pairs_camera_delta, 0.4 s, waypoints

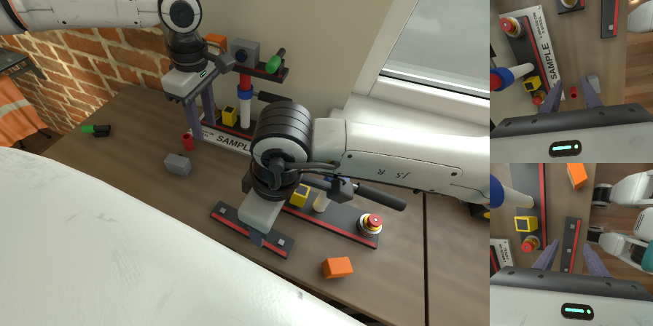R 41 126 452, 0 60 80, -49 70 -52, 62. L -99 -88 549, 0 59 81, -45 72 -53, 45. Base. Head 28 54. Camera 514, 0 -59 -81

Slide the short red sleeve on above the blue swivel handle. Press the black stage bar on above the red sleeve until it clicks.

R: position x=-29 y=-3 z=+25 rotation rx=+0.4 ry=-0.2 rz=+0.1 | L: position x=-65 y=-5 z=+53 rotation rx=+0.2 ry=+0.4 rz=+0.9 | base forward=+0 left=+0 turn_left=+0.0
